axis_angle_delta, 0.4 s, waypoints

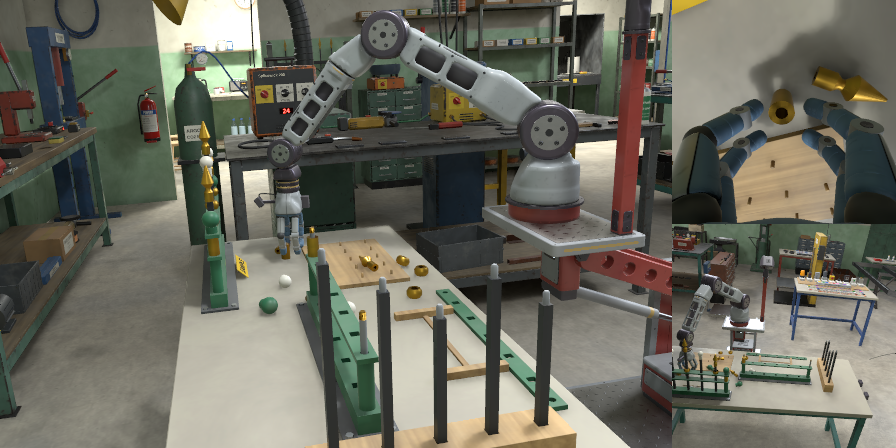R 856 -260 33, 0 0 -100, -26 -97 0, 39, tips 19 -28 147, 18 28 147, -18 27 147, -18 -27 147. Base. Camera 1012 1269 505, -17 -95 -26, -98 19 -5

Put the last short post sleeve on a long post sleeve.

position: 0.0 0.0 0.0; gripper: 2.6; thumb: 0.0 0.8 0.0; index: 0.0 -0.7 0.0; middle: 0.0 -0.8 0.0; ring: 0.0 0.7 0.0
base: 0.0 0.0 0.0
